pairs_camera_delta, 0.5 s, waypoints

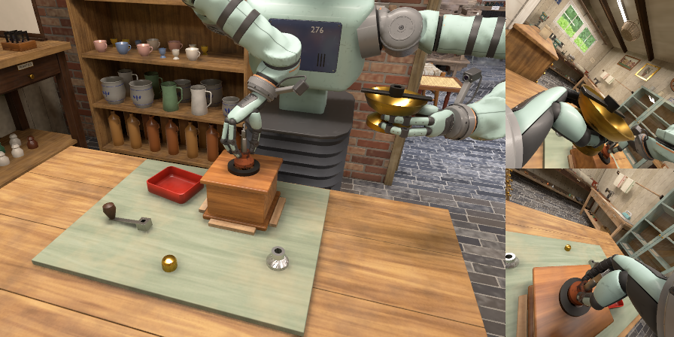R -17 -36 721, 6 93 36, -91 20 -36, 17, tips 13 25 104, 20 55 105, 5 55 105. L 238 -96 622, -93 -23 28, 36 -47 81, 48, tips 12 -10 104, 17 -68 105, 4 -73 105. Base. Camera 488, 2 -86 -51

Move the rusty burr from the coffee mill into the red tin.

R: position x=+1 y=-66 z=-38 rotation rx=+0.1 ry=-0.1 rz=+0.2 grip=-15 thumb thumb_x=+1 thumb_y=+11 thumb_z=-3 index index_x=-1 index_y=-7 index_z=-1 middle middle_x=+0 middle_y=-6 middle_z=-2 | L: position x=+0 y=-1 z=+0 rotation rx=-0.1 ry=+0.1 rz=-0.1 grip=-15 thumb thumb_x=+1 thumb_y=-21 thumb_z=-3 index index_x=+2 index_y=+11 index_z=-1 middle middle_x=-1 middle_y=+10 middle_z=-1 | base forward=+0 left=+0 turn_left=+0.0
